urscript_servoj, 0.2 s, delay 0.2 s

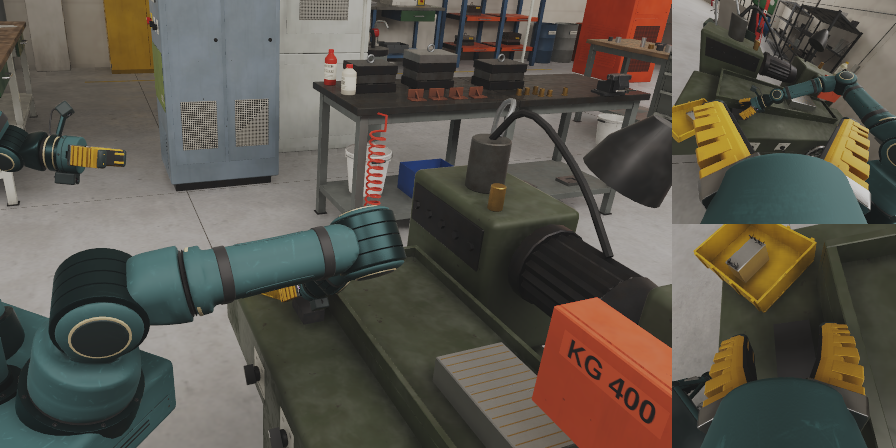R joints 47 65 39 98 -30 5 123, 638 -194 20, 53 54 -66, 72 -70 0, 65. L joints -2 6 -18 145 89 67 42, 406 100 356, 43 -90 -7, -85 -43 31, 87. Torso joints 119. Camera -409 -683 732, 84 34 -42, 39 -92 5
servoj([0.8259, 1.1311, 0.6759, 1.7077, -0.5252, 0.0823, 2.1545]) # right
rq_move(64) # right
servoj([-0.0349, 0.0988, -0.3105, 2.5264, 1.5616, 1.1644, 0.7268]) # left
rq_move(1) # left
set_torso([0.119])

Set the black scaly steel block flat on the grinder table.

servoj([0.8313, 1.1973, 0.6633, 1.6624, -0.5403, 0.0805, 2.1122]) # right
rq_move(67) # right
rq_move(0) # left
